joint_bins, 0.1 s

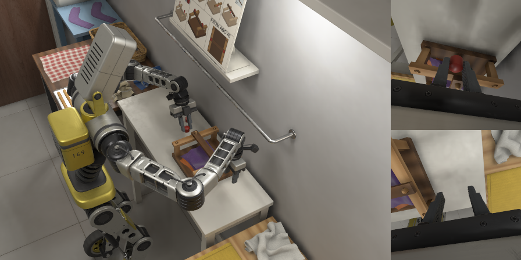R joints 102 69 -99 101 -85 91 33, 428 -357 162, 0 0 -100, -2 -100 0, 46. L joints 70 26 -72 99 81 -83 -22, 432 7 108, -1 -34 -94, 100 -1 0, 25. Torso joints 437. Base. Camera -246 -1232 1485, 36 61 -70, 87 -49 1

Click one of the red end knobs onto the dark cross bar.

128 128 128 128 128 128 128 107 132 125 130 126 131 124 129 0 128 128 128 128
